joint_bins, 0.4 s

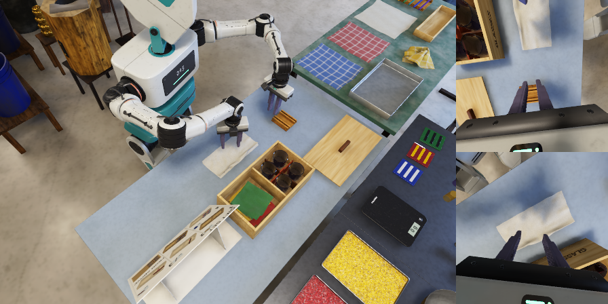R joints 108 13 -112 101 -76 69 -49, 403 -15 97, 0 0 -100, 76 65 0, 58. L joints 93 45 -86 97 93 -95 -50, 484 221 158, 1 0 -100, -98 21 -1, 22. Torso joints 368. Base. Camera 757 -686 1211, -26 48 -84, 85 53 4

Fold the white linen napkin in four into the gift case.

124 126 128 126 125 128 110 116 128 128 128 128 128 128 128 44 128 128 128 128
